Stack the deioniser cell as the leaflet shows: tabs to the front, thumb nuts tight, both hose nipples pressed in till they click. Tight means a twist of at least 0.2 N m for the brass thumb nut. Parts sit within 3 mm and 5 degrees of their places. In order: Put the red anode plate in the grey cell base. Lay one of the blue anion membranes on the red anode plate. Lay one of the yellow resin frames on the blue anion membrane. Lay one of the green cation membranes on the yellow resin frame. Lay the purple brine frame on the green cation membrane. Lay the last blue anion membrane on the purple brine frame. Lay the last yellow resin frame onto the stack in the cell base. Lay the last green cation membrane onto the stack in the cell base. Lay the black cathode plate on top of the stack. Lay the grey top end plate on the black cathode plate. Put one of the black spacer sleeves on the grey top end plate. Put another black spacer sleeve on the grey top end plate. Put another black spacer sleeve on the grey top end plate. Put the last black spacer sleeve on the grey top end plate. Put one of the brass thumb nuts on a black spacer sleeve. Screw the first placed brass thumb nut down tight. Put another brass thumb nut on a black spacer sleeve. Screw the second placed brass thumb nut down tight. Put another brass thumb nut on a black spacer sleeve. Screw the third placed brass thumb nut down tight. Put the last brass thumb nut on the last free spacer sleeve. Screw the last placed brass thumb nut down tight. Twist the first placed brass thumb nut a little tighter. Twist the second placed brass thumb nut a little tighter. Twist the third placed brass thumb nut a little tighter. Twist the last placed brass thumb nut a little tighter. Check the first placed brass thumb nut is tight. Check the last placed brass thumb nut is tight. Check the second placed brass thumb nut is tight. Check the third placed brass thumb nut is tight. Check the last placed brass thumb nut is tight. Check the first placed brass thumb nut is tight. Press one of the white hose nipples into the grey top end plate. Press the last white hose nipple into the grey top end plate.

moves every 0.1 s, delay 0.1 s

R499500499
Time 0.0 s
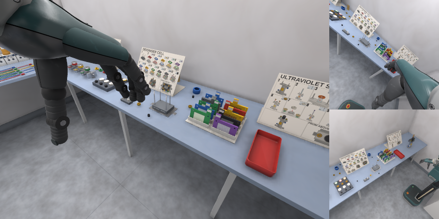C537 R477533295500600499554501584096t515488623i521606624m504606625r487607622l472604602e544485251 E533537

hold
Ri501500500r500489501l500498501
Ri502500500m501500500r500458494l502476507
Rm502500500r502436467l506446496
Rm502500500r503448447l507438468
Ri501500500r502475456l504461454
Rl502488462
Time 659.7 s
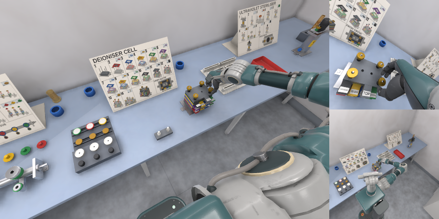C555 R560645384500600500479500598035t515522624i523571625m507572626r490540566l478539560e608561297 E473555

hold
hold
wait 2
Rt500505500i500496500m500494499
hold
Rm500494499
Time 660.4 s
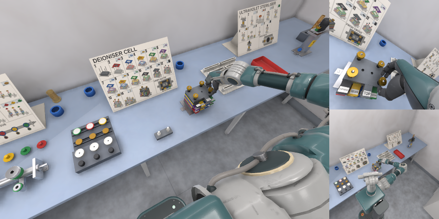C555 R560646384500600500479500598028t515525624i523569625m507567625r490540566l478539560e608562298 E473555

Rt500504500i500496500m500495500
Rt500504500m500496500
Ri500496500m500496500
Rt500499500i500496500m499500500
Ri500496500m500501500
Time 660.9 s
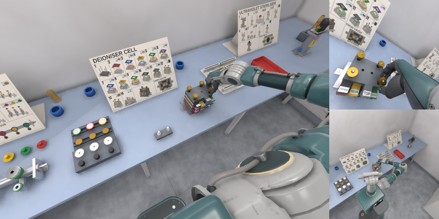C555 R560646384500600500479500598021t515528625i523563625m507563625r490540566l478539560e608562298 E473555

Ri500496500
Ri500498500
R499499498t500505499m500497499l500500499
Rt501508499i500498499m500496499r500500497l501500497
hold
Rt501507499i499497499r500500497
Rt500508498i499496499m499496499r500500497l501500497
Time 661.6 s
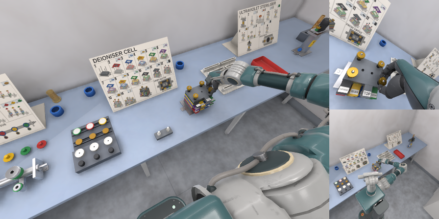C555 R560646384500600500479500598019t515529624i524562625m507563625r490540563l479539557e608561298 E473555

Rt500509498m499495498
Rt500510498i499495499m499494498r500500497
Rm500494498r500500497l500500498
Rt501510497l500500498
Rt501512497i500494498m500493498r500501498l500501498
R500499499500501500500t501519494i499491497m500491496
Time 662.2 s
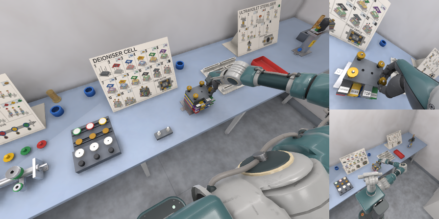C555 R560646384500600500479500598018t515529624i523561625m506562625r490540558l479539553e608562298 E473555

R500499499500503500500t501520494i499490497m500490496r500501499l500501499
R499499499500507500500m499489496r499501499l500501499
R499499499500511500500t501521493
R500499499500514501500
R500499498500515500500t503521493m500489495r500501499l500501499
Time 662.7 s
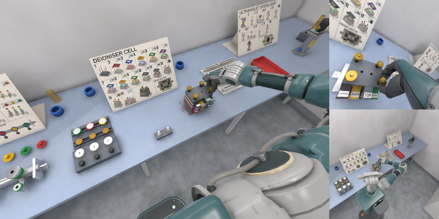C555 R560646384500600500492500600016t513530624i524559625m506562626r490541557l479541552e607563298 E473555

R500499498500515500500
R500499498500515500500t505524492i498491496m499487494r500501499
R500499498500515500500t507526490i498490496m499485493r500501499
R501499498500516500500t508529489i497489495m499483492
R501499498500516500500t509528489m499483492
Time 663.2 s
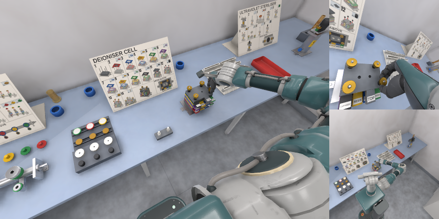C555 R560646384500600500518500598016t511531624i524558625m507563626r490542556l478542551e606566299 E473555

R501499498500515500500t510528489
R501499498500511499500i498489496
R501499498500508499500
R501499498500506500500
R500499498500506500500t511528490
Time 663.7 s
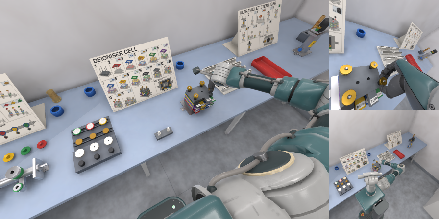C555 R560646384500600500535500594015t511531624i524559625m506563626r490543556l478542551e604570300 E473555

R500499499500505500500
R500499499500505500500t512527489i497488495
R501499498500505500500
R501499498500506500500
R501499498500506499500
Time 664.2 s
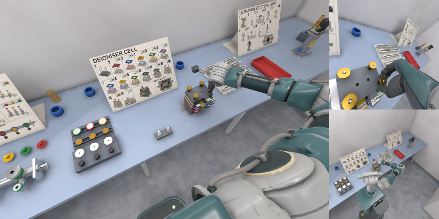C555 R560646384500600500543500590015t512532624i525559625m506563626r490543556l478542551e603572301 E473555

R500499499500506500500t513527489i496487495m499482492
R500499499500505500500
R500499499500505500500
R501499498499506500500
R500499498499506500500
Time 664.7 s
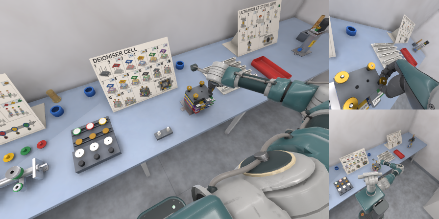C555 R560646384500600500550500586015t513531624i524559625m506563626r490543556l478542551e602574302 E473555

R500499498500506500500
R500499498500505500500
R500499498500505500500
R500499498500506500500
R500499498500510500500e495503505
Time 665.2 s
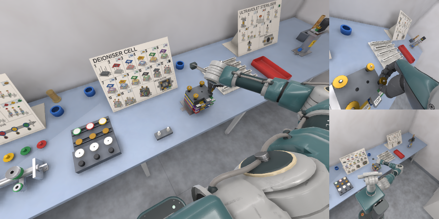C555 R560646384500600500558500582015t514531624i524559625m506563626r490543556l478542551e601575303 E473555

R500499498500513500500
R500499498500512499500
R500499498500508499500
R501499498500506500500t512528489
R501499498500506500500
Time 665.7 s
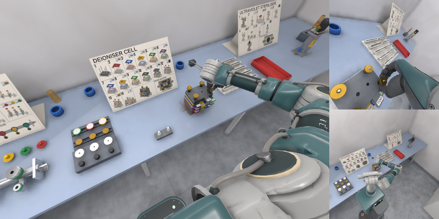C555 R560646384500600500569500572015t514531624i524559625m506563626r490543556l478542551e598578305 E473555

R501499498500506500500
R500499498500506500500
R500499497500506500500
R500499498500506500500
R500499497500506500500
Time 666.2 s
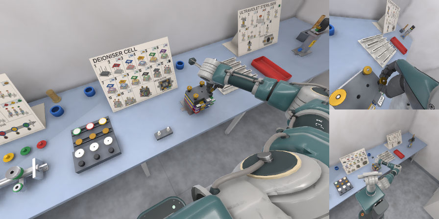C555 R560646384500600500575500566015t514531624i524559625m506563626r490543556l478542551e597579306 E473555

R499499498500499500500
hold
hold
R500499498500501500500
hold
Rt509522492i497488496m500486493
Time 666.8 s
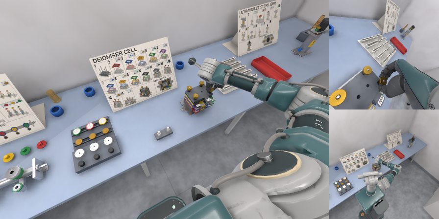C555 R560646384500600500575500566015t515531624i524560625m506563626r490543556l478542551e597579306 E473555

R500499498500497500500t504509498i499496499m500494498
R500499498500493500500t500499500i500501500m500501500
R500499498500491500500t500499500
R499499498500490500500t500499500i500502500m500502500
R499498499500490500500t500498500i500502500m500502500
R499498499500490500500t500496500i500505500m500505500r500500501l500500501
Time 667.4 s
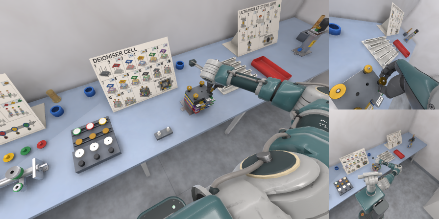C555 R560646384500600500565500576020t515529625i525562626m506565626r490543556l478542551e599576304 E473555

R499497499t500492499i500510499m500508499r500500503l500498504
R499495498t500494500i499508500m500505500r500499503l500499503
R499486498m501502500r500498506l501498505
R499477498r500499504l500500503
R499480499t501501500r500500504l500500503
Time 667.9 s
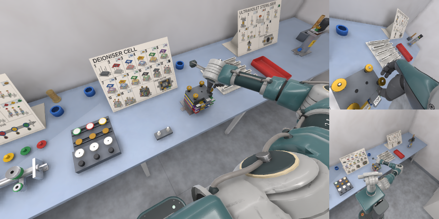C555 R560642384500600500560500580036t514521624i524572625m506572626r490541561l478540555e601573303 E473555

R500490499r500500503l500500502
R500498499500499500500
Rr500500502
Rr500500502l501500501
R497499500500496500500
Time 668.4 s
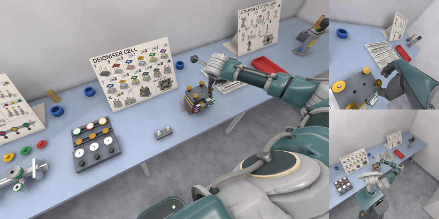C555 R560638384500600500559500580035t515522624i524572625m507571626r490541565l478540558e601572303 E473555

R494497504500488500500r500499501
R491496509500479500500l500499501
R488496512501472499500
R486497514501468499500
R486500514500466500500
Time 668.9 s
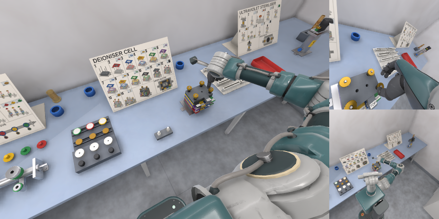C555 R556638388500600500532500595035t515522624i524572625m507571626r490540566l479539560e602570303 E473555

R487502514500468500500
R488504512500472500500
R490504509501478500500
R494502506501485500500
R496501502501491500500
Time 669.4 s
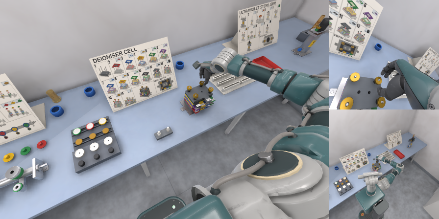C555 R551639394500600500488500599035t515522624i524572625m507571626r490540566l479539560e601571304 E473555

R498500500
hold
R500500499500500500500
R499499498
R499499498
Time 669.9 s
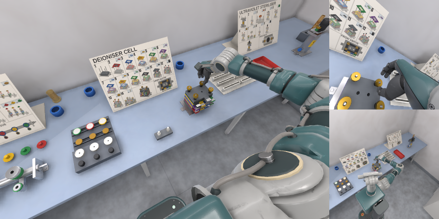C555 R550640395500600501480499598035t515522624i524572625m507571626r490540566l479539560e601572304 E473555

hold
hold
R500503499
R500507499
R499510498499500500500
R499510498
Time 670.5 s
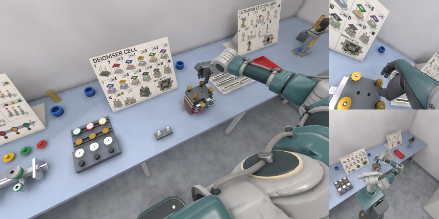C555 R550642395500600500480500598035t515522624i524572625m507571626r490540566l479539560e600573304 E473555

R500509499
R500509499
hold
R499502498
hold
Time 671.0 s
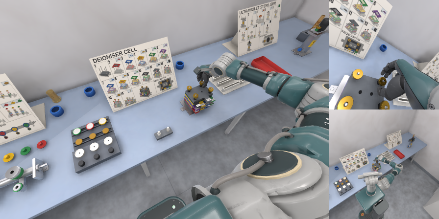C555 R550646395500600500480500598035t515522624i524572625m507571626r490540566l479539560e600575305 E473555

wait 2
Rt500505500i500495500m500494499
hold
Ri500495500m500494500
Rt500504500i500495500m500495500
Rt500504500i500495500m500495500
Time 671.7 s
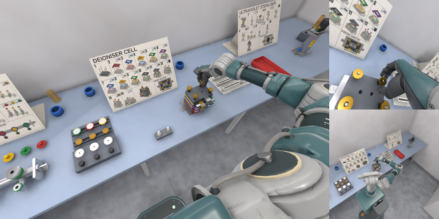C555 R550646395500600500480500598023t515527624i524566626m507565626r490540566l479539560e600575305 E473555

Rt500504500i500494500m500494500
Rt500499500i500494500m500500499
Rt500504499i499498499m500498499
Rt500510497i499496498m499495497r500500498l500501498
Rt501512497r500500497l501500497
Rl501501497
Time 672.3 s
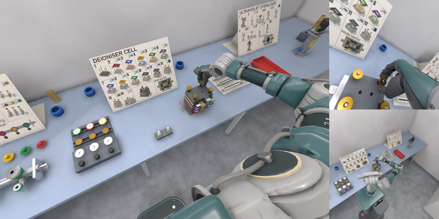C555 R550646395500600500480500598020t515528624i524563626m507563625r490540566l479539559e600575305 E473555

Ri499495499r500500497l501501497
Rr500500497
Rr500500497l500500498
Rr500500497l500500498
hold
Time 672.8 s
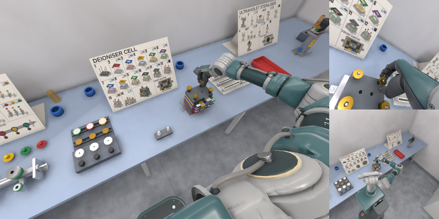C555 R550646395500600500480500598019t515529624i524563626m506563625r490540560l479540554e600575305 E473555

Rr500501497l500501498
Rt501512497i499494498m500494498l500501498
Rt502519495i499490497m500491497
R499499499500502500500t502520494m500490497r499501499l500501499
R499499499501507500500i498489496m500490496
R499499499501512500500r500501499
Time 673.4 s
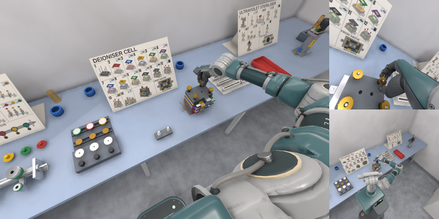C555 R550646395500600500483500599017t514530624i524562625m506562625r490541557l478542551e599575305 E473555

R499499499500514500500t503521493m499490496r500501499
R499499499500515500500t504521493e496503503
R500499499500515500500t505523492m499488495r500501499
R500499499500515500500t506526490i498489496m500487494
R500499499500515500500t507528489i498487495m499485493
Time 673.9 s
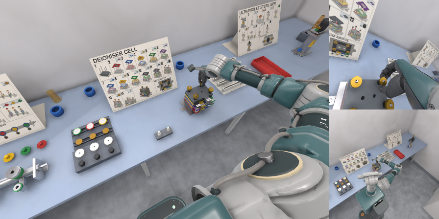C555 R550646395500600500506500600017t513530624i523561625m506562626r490542556l478542551e598576306 E473555

R500499498500515500500t507529489m499485493
R501499498500515500500t507528489i498488496
R501498498500516500500
R501498498500516500500
R500499498500515500500
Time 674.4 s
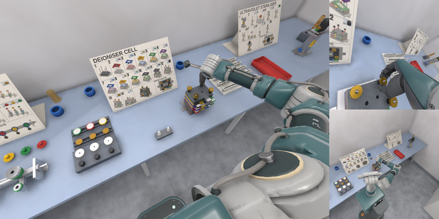C555 R550646395499600500534500594015t515531624i524560625m506563626r490543556l478542551e594581308 E473555

R501499498500515500500
R501499498500515500500
R501499498500516499500
R500499497500516499500
R501499497500516500500
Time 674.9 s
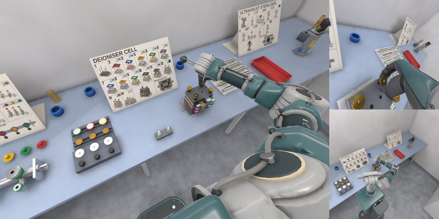C555 R550646395500600500557500582015t514531624i524559625m507564626r490543556l478542551e590585310 E473555

R501499497500515500500t506526490m499483492
R501499497499515500500
R501499497499515500500
R501499497499512500500
R501499496500508499500t508526490m498482492
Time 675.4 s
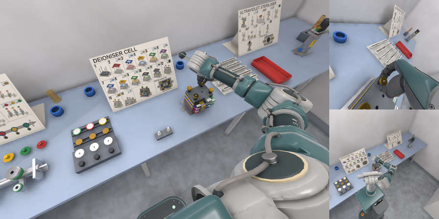C555 R550646395499600500575500567015t513532624i524559625m508564626r490543556l478542551e584588312 E473555

R501499496500506499500
R501499496500506500500
R501499496499506500500
R501499496499505500500
R500499496499505500500t509527490
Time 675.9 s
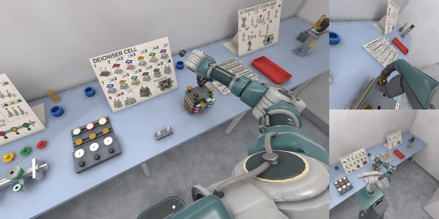C555 R550646395500600500580500560015t513531624i524559625m508564626r490543556l478542551e582590313 E473555

R500499496500506500500e495499504
R501499496500506500500
R501499496499506500500t509526489m497481491
R500499496499505500500
R500499496499506500500
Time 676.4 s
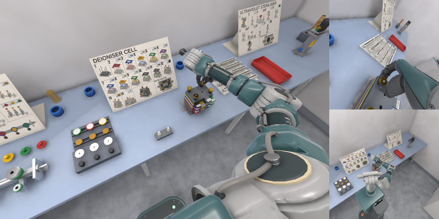C555 R550646395500600500585500553015t515532624i524559625m507564626r490543556l478542551e580590315 E473555

R501499496500509500500
R501499496499513500500
R500499496499512500500
R500499496499509500500
R500499495500506500500
